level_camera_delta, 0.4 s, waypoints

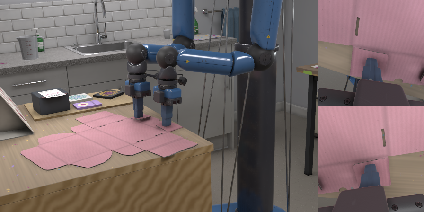R -100 463 1483, -3 100 -6, -64 3 77, 0. L 2 462 1372, -6 100 -1, -64 -3 77, 0. Base. Camera 484, -2 28 96, 100 5 0

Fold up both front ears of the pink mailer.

R495488511500500499500 L508485490501500500500
